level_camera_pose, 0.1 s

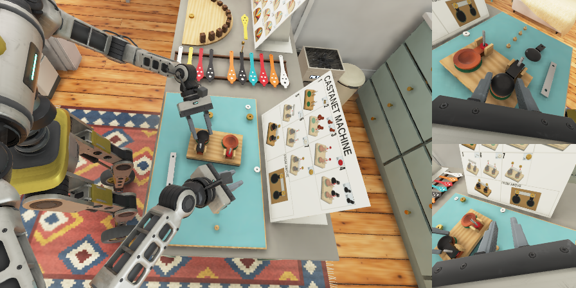R 101 594 210, 68 58 45, 55 0 -83, 26. L 9 676 401, 31 57 -76, -92 0 -38, 45. Base. Camera 745, 7 88 47, 100 -8 0
R525649303568558545555500417026 L502669350531557424408500462045 B500500500

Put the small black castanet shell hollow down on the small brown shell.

L503669350531557424408500462059
